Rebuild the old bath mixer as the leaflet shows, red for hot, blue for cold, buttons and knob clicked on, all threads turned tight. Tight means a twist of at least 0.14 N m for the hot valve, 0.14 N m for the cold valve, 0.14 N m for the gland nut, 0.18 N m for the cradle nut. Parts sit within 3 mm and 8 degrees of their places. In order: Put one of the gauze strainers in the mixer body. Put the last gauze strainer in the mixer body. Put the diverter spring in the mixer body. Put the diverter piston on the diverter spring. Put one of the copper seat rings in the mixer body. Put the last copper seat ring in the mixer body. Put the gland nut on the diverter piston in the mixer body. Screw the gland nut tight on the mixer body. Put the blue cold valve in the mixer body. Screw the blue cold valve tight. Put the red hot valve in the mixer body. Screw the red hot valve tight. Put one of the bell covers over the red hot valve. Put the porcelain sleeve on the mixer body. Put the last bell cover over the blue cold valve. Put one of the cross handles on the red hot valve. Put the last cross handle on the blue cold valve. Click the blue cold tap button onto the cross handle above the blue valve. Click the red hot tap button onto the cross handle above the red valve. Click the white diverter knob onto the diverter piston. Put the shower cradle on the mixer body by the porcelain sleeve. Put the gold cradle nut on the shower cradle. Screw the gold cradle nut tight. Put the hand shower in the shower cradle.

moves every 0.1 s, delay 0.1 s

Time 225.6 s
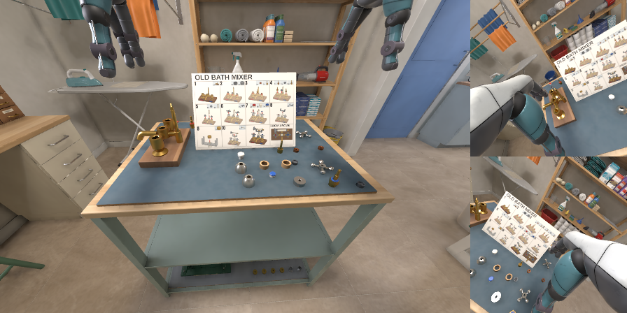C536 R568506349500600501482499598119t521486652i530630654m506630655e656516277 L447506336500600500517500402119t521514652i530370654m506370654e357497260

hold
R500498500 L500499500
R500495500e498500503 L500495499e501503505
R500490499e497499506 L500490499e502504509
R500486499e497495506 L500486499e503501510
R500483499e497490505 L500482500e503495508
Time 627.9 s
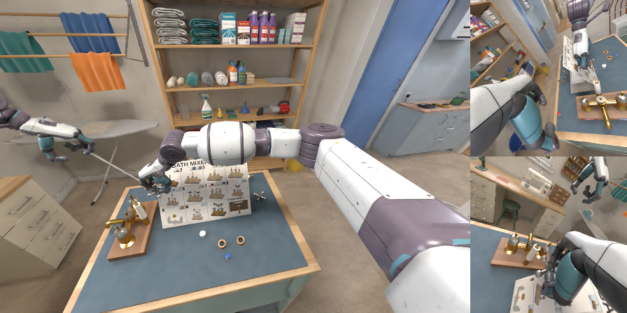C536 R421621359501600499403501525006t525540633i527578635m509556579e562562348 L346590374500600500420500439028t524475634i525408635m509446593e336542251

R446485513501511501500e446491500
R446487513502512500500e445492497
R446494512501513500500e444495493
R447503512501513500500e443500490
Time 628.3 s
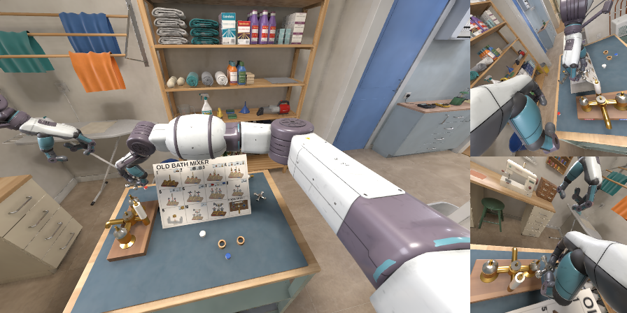C536 R401616363500600499408501539006t525540633i527578635m509556579e540558348 L346590374500600500420500439028t524475634i525408635m509446593e336542251

R457517511502512501500e454507489
R474534506502510501500e470516491
R490539504501507500500
R499534502501504500500
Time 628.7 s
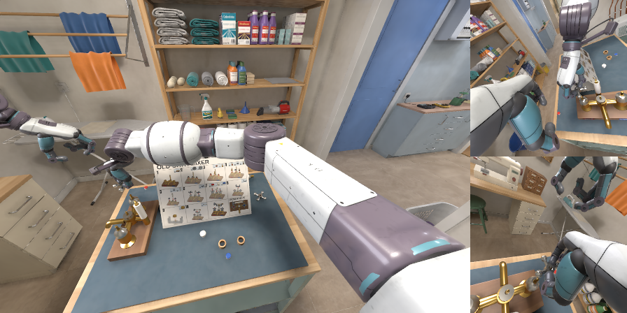C536 R384624367501600499416501554006t525540633i527578635m509556579e522560344 L346590374500600500420500439028t524475634i525408635m509446593e336542251

R502524501501503501500
R501516500
R500508500
hold
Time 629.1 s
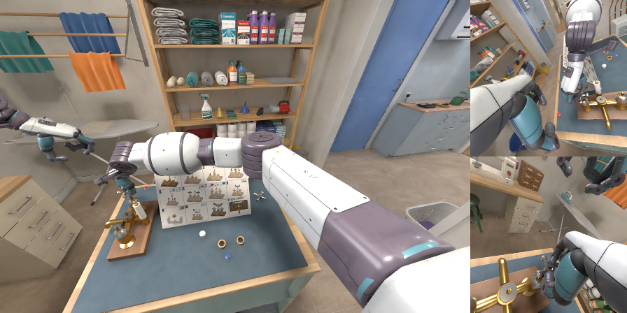C536 R383632368500600499418500557006t525540633i527578635m509556579e519566343 L346589374500600500420500439028t524475634i525408635m509446593e335542251

hold
hold
hold
hold
R502502499500501500500
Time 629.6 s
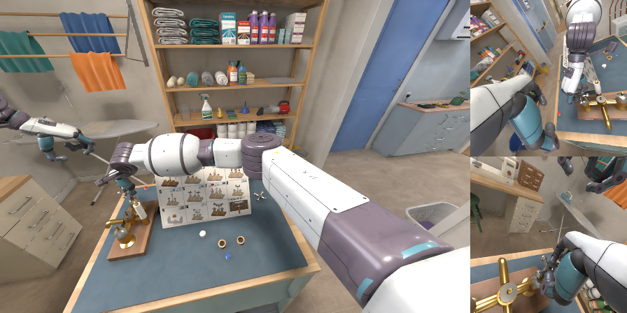C536 R383633368500600500418500557006t525540633i527578635m509556579e520567342 L346590374500600500420500439028t524475634i525408635m509446593e336542251

R503504498500503500500
R504505498500503500500
R504504499500503500500
R503503500
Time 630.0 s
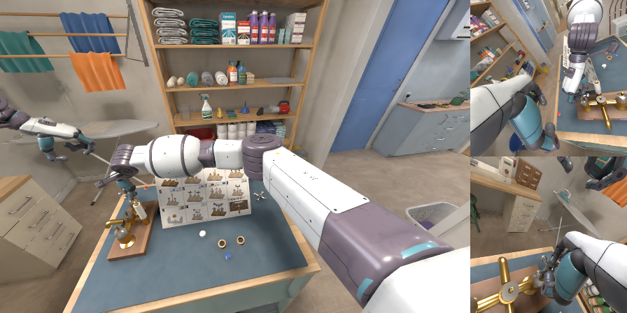C536 R384634367500600500420500560006t525540633i527578635m509556579e520568343 L346590374500600500420500439028t524475634i525408635m509446593e336542251

R501504500
R500504500
R500504500
R500503500
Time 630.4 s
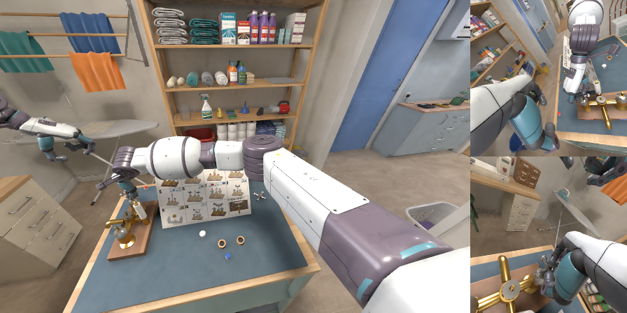C536 R385636367500600499421500561006t525540633i527578635m509556579e521569342 L346590374500600500420500439028t524475634i525408635m509446593e336542251

R500503500
hold
hold
hold
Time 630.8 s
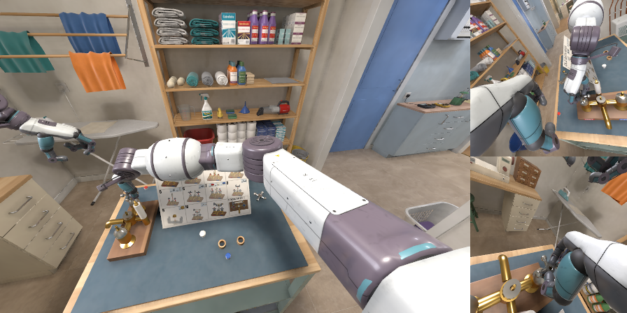C536 R385637367500600500421500561006t525540633i527578635m509556579e521570342 L346590374500600500420500439028t524475634i525408635m509446593e336542251

R501506500e499499500
R501511500
R500512500
R500508500
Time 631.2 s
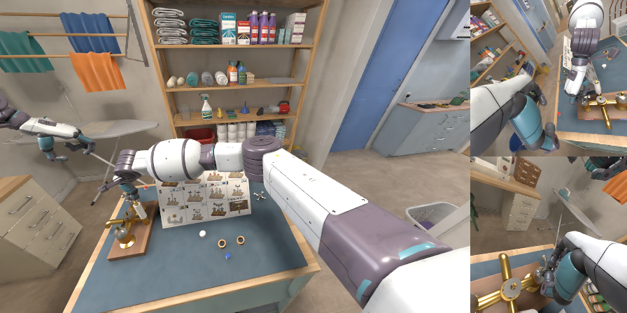C536 R385639367500600500421500561006t525540633i527578635m509556579e520570342 L346590374500600500420500439028t524475634i525408635m509446593e336542251

hold
hold
R500500500
hold
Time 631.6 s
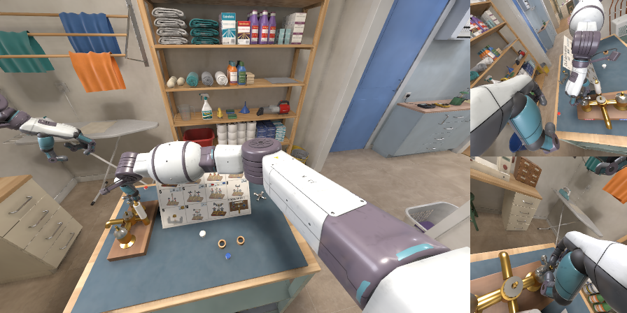C536 R385642367500600500421500561006t525540633i527578635m509556579e520571342 L346590374500600500420500439028t524475634i525408635m509446593e336542251

hold
Rt500503499i500496499
R500500500500499500500t501500500i500499500
R500501500500498500500t500499500i500501500
R500501500500498500500
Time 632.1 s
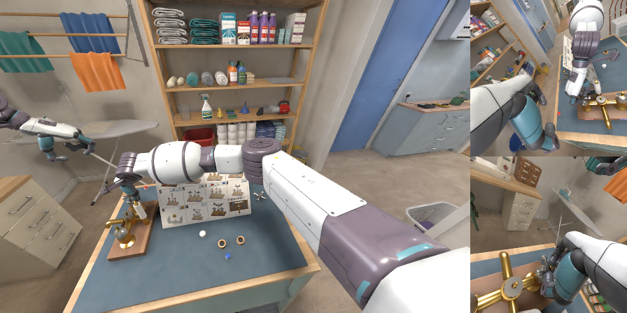C536 R385641367500600500420500560007t525539633i526578635m509556579e520571342 L346590374500600500420500439028t524475634i525408635m509446593e336542251

Rt500499500i500501500
Ri500501500
Rt500497500i500503500
Rt500497500i500503500
hold
R500494500t499497500i499502500m500499506
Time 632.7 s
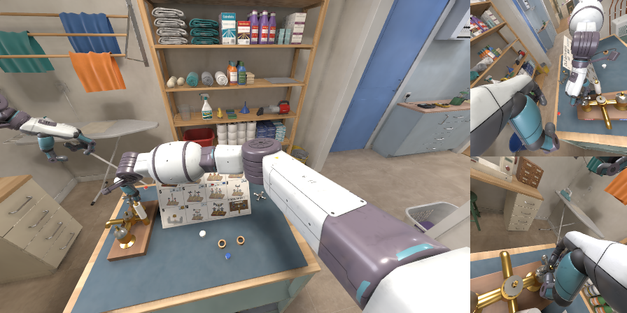C536 R385642367500600500419500559012t525536633i526582635m509556579e521571342 L346590374500600500420500439028t524475634i525408635m509446593e336542251

R500484500m500498509
R500471500t499498500m500498509
R500460500m500500508e502476505
R500451501500501499500e501470506
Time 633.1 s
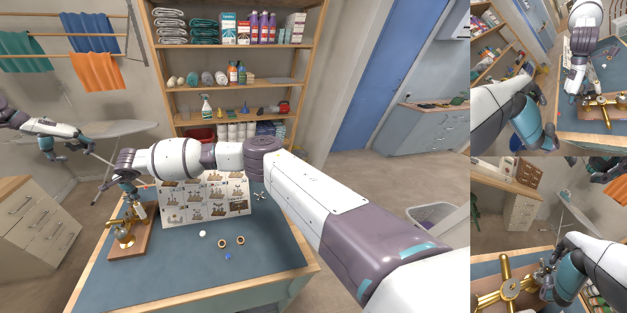C536 R385636367500600500419500559014t524534633i526583635m509553587e521569343 L346590374500600500420500439028t524475634i525408635m509446593e336542251

R500444501m500501504e501468505
R505446499500501500500e506471505
R514449499500501500500e515471506
R529461496500502500500e528478508
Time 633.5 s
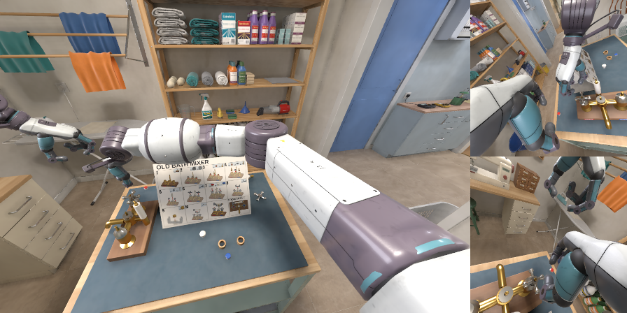C536 R385617367500600500420500560015t524533633i526584635m509554592e522556345 L346590374500600500420500439028t524475634i525408635m509446593e336542251

R545477493e542487510
R555489493499502500500e553494509
R559495493499502499500e556497507
R558497492e555498504
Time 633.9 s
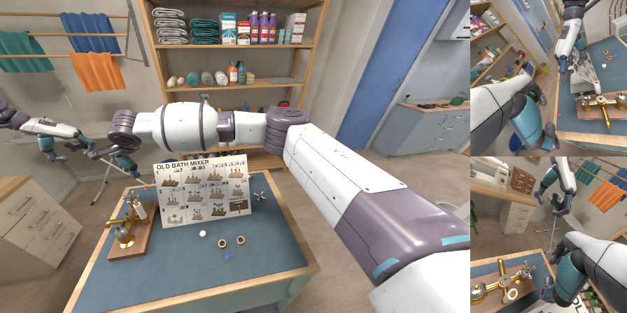C536 R401604364499600501422499562015t524533633i526584635m509554593e539550348 L346590374500600500420500439028t524475634i525408635m509446593e336542251

R558501491499501499500e556499501
R558502492499502499500e556500499
R558502493499502499500e556500496
R559504495499502499500e556501493
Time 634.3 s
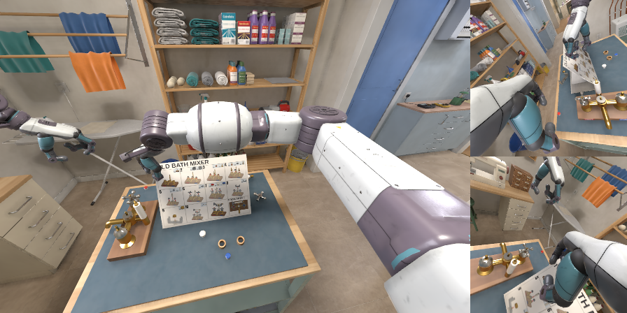C536 R425603361499600501423499564015t524533633i525584635m509554593e562550349 L346589374500600500420500439028t524475634i525408635m509446593e336542251

R559503498499502499500e556500490
R559503500499503499500e556500487
R559504502499504499500e555501485
R558504506499505499500e554500482
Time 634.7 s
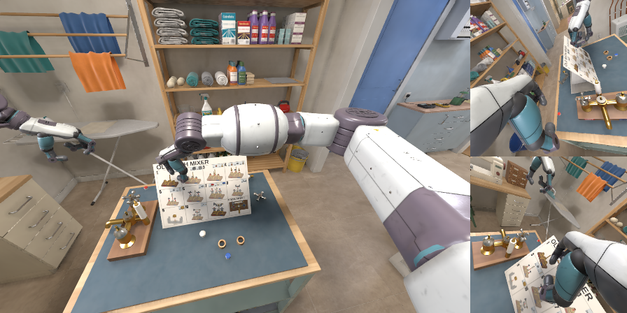C536 R448604359499600501425499567015t524533633i525584635m509554593e584550345 L346590374500600500420500439028t524475634i525408635m509446593e336542251

R558503509499505499500e553500480
R558503512499505499500e552499477
R557504514499506499500e550500475
R556503517499507499500e546499474
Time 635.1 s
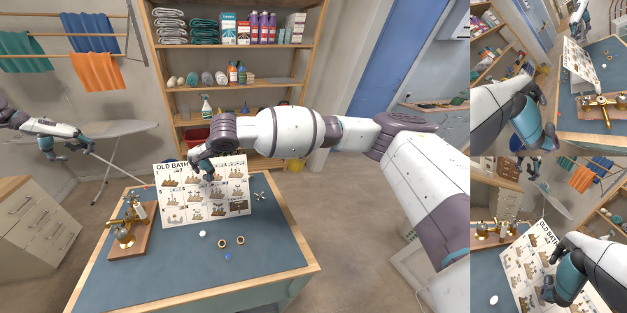C536 R469604362500600501429499571015t524533633i526584635m509554593e607550336 L346589374500600500420500439028t524475634i525408635m509446593e336542251

R555503519499507499500e543499473
R554503522500508499500e540499473
R553502525500508500500e537498473
R552502526500509500500e533498474
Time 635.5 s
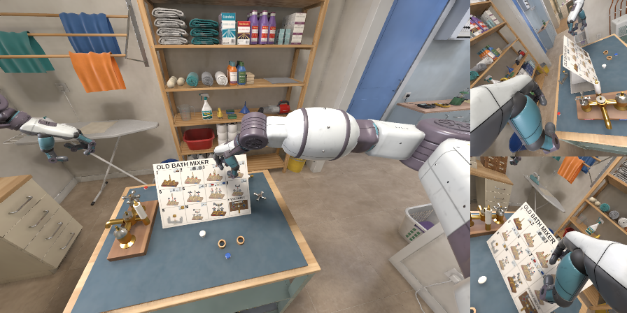C536 R495606370500600500438500578015t524533633i525584635m509554593e624550325 L346590374500600500420500439028t524475634i525408635m509446593e336542251

R552504526500509500500e530500474
R551505527500509499500e527500475
R551508527500509499500e524501476
R550513526500510499500e521503478
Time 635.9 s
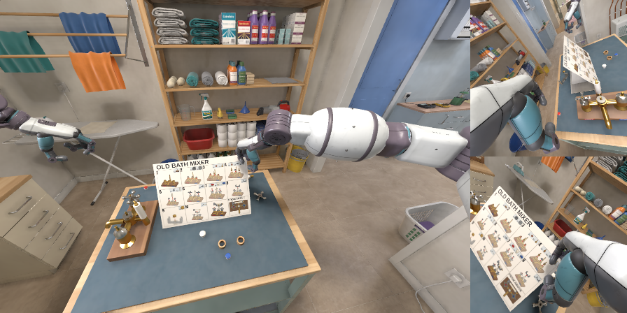C536 R516607380500600500448500585015t524533633i525584635m509554593e637550314 L346589374500600500420500439028t524475634i525408635m509446593e336542251

R549518525500512500500e519504480
R540528521500512500500
R525542513501511500500
R512552506501510499500
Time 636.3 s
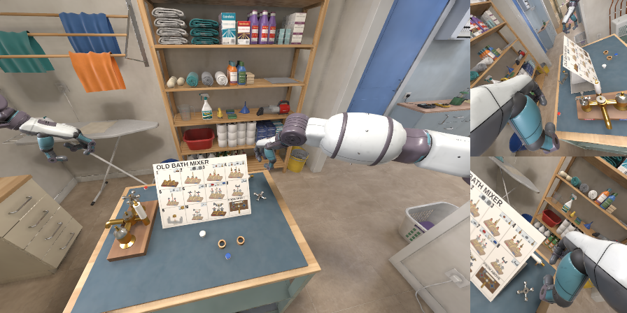C536 R533612389499600499460501592015t524533633i525584635m509554593e645552306 L346589374500600500420500439028t524475634i525408635m509446593e336542251

R503558501500509499500
R499559500500507499500e491521506
R499559500501506500500e491521506
R499556499501505500500e491521505
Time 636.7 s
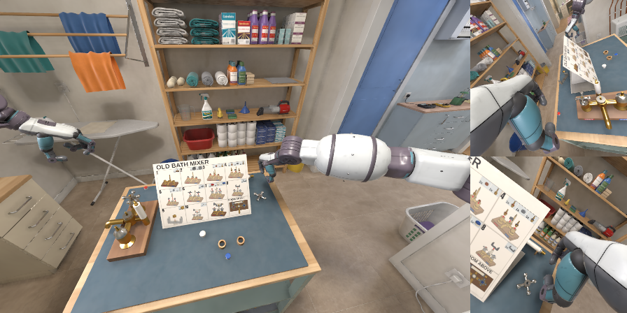C536 R539637391500600499474501596015t524533633i525584635m509554593e643560307 L346590373500600500420500439028t524475634i525408635m509446593e336542251

R499554498501505500500e491524505
R499543499501504500500e492520504
R499535499501503500500e493516503
R500525499
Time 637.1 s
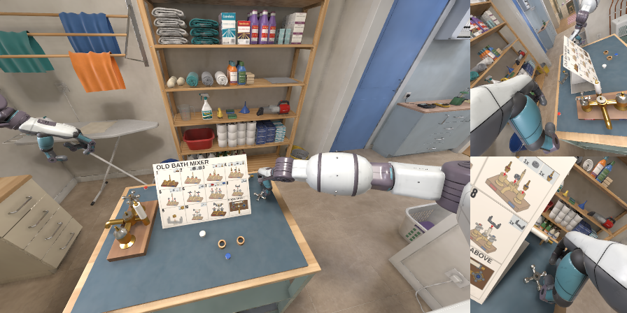C536 R538655391500600500480500598015t524533633i525584635m509554593e639568309 L346589374500600500420500439028t524475634i525408635m509446593e336542251

R499514500
R500508499500501500500
hold
hold
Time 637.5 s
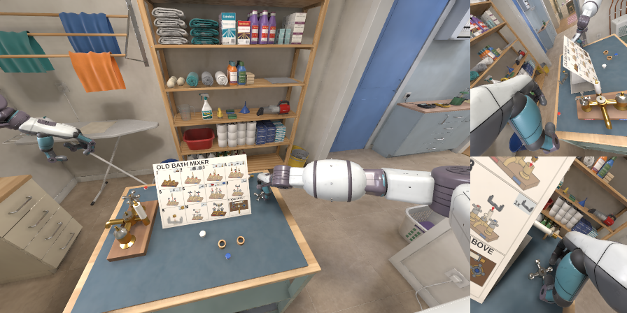C536 R538665391500600500482500598015t524533633i525584635m509554593e638572310 L346589374500600500420500439028t524475634i525408635m509446593e336542251

hold
R497507503500499500500
R494515505500498500500
R494521504
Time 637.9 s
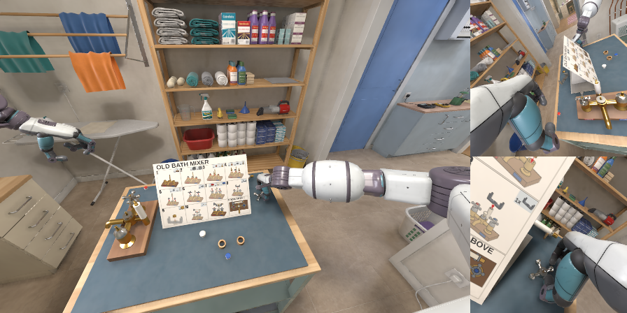C536 R538666392500600500482500598015t524533633i525584635m509554593e637572310 L346589374500600500420500439028t524475634i525408635m509446593e336542251

R497520502
R499515500
R501509500
hold
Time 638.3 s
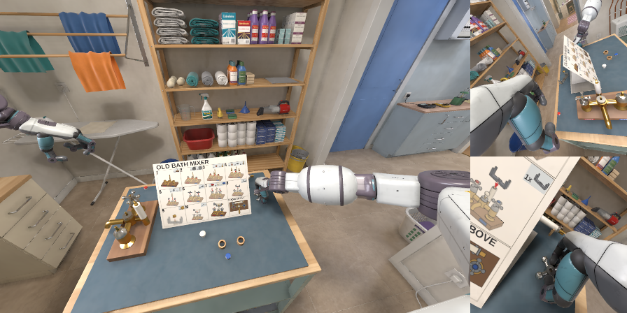C536 R536673393500600500481500598015t524533633i526583635m509554593e635576311 L346589373500600500420500439028t524475634i525408635m509446593e336542251

Rt500499501
Ri500501501
hold
Ri500501502
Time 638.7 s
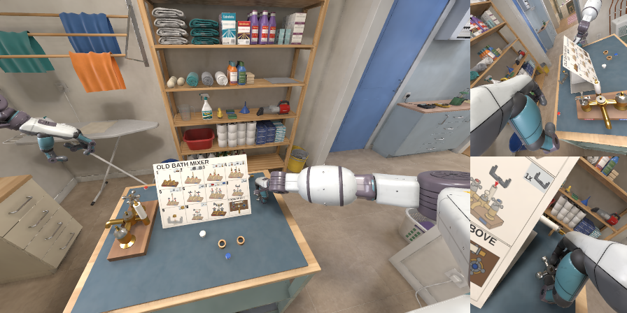C536 R536673393500600500481500598016t524533633i526583634m509554593e635577311 L346590374500600500420500439028t524475634i525408635m509446593e336542251

R501502499t500501500i500501501
R501499500t500503499i500498500m500500499
R501498500t500507498i500495499m500499496
R500498500t501508497i501493498
Rt501507498i501494498m500500496
Rt501505499i501495499m500500496
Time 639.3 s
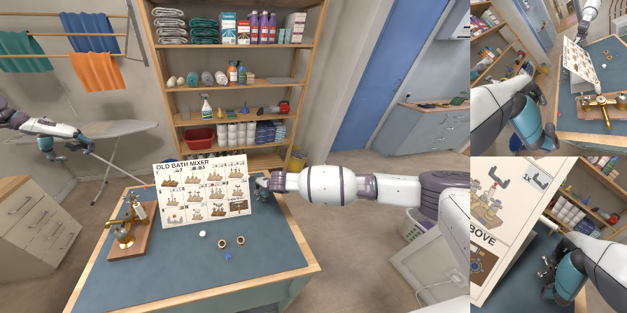C536 R537673392500600500481500598008t524538632i526579634m509554590e635577311 L346589373500600500420500439028t524475634i525408635m509446593e336542251

Rm500500496
Rt500505499i501495499m500500496
Rt500506498i501494498m500500496 L500500500
Ri501493498m500500496
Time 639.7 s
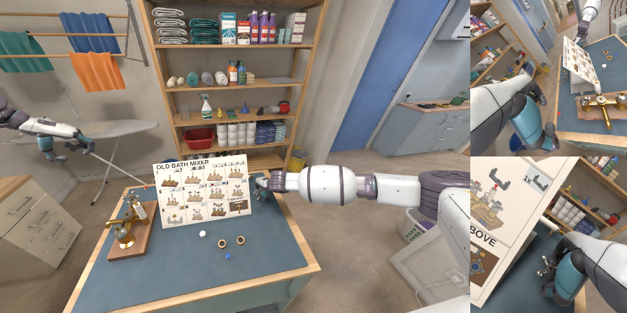C536 R537673393500600500481500598006t525540632i527578634m509554585e635576311 L346589374500600500420500439028t524475634i525408635m509446593e336542251

R500500500t500507498m500500496
Rm500501497
Ri501493497
hold
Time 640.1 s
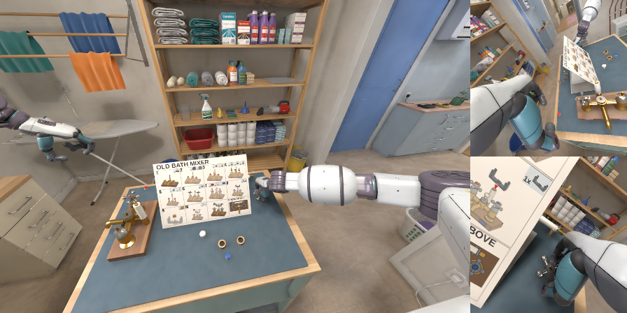C536 R537673393500600500481500598005t524540632i527578635m509554580e635576311 L346589373500600500420500439028t524475634i525408635m509446593e336542251

Rm500501499
hold
R500498500
R500494500500499500500
R500486500500498500500
R500477500500496500500
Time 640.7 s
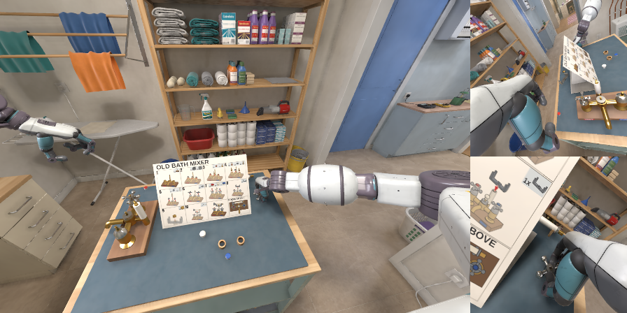C536 R536672392500600500480500598006t524540633i526578635m509556579e635576311 L346589373500600500420500439028t524475634i525408635m509446593e336542251

R500466501500495500500
R500457500500494500500
R500450500500492500500e511473496
R500446500499491500500e511471496
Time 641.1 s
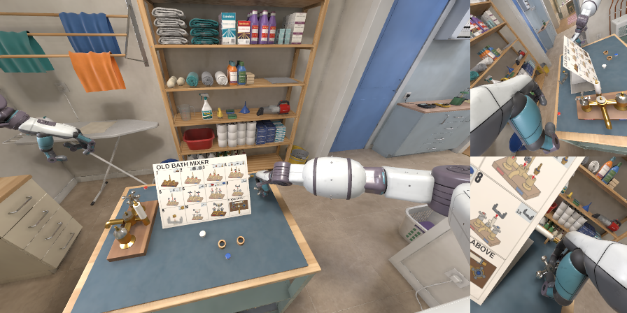C536 R537659393500600500474500597006t524540633i526578635m509556579e638570309 L346589373500600500420500439028t524475634i525408635m509446593e336542251

R500443501499490500500e510471496
R500443500499490500500e510474495
R500442501500489500500e509475494
R500442501499487500500e508477494
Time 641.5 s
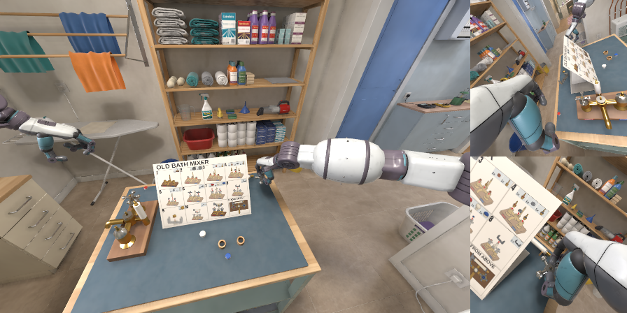C536 R537637392500600500461500592006t524540633i526578635m509556579e643559307 L346589373500600500420500439028t524475634i525408635m509446593e336542251

R500442501499485500500e506478495
R499444500499484500500e504480497
R494450498499482500500e501482500
R484459495499481501500
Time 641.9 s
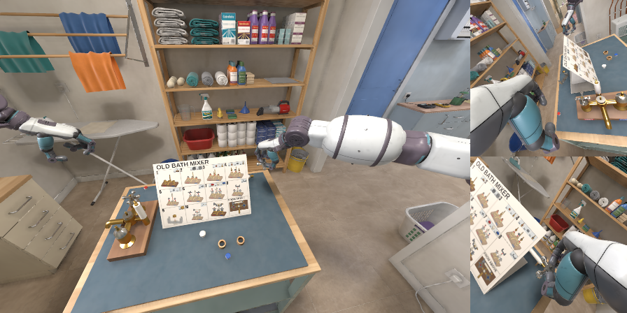C536 R537614392501600500444500583006t524540633i526578635m509556579e645551305 L346589374500600500420500439028t524475634i525408635m509446593e336542251

R474471490499480501500
R465482486500480500500
R458489484500481500500
R452495481499481500500e477499524
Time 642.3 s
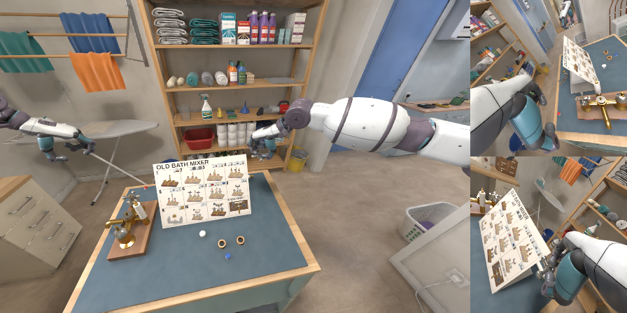C536 R527601389500600501423500564006t524540633i526578635m509556579e642547309 L346589374500600500420500439028t524475634i525408635m509446593e336542251

R450500479499481500500e474499526
R448503478500481500500e472501526
R448506477499482501500e469505526
R448507478499483501500e467506526
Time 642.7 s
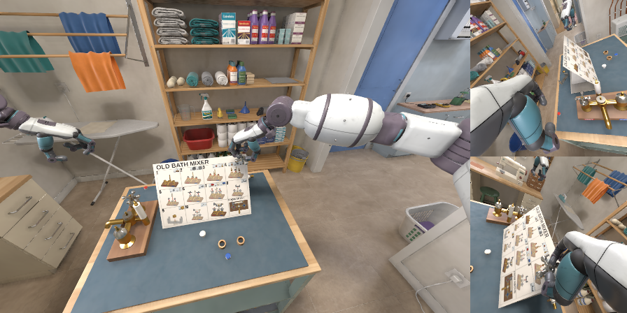C536 R507600380501600500409500541006t524540633i526578635m509556579e632547319 L346589373500600500420500439028t524475634i525408635m509446593e336542251

R449508478500483501500e465507526
R448510478500483500500e462508526
R448508478500483500500e460508525
R448507478500483501500t502507497e457508523
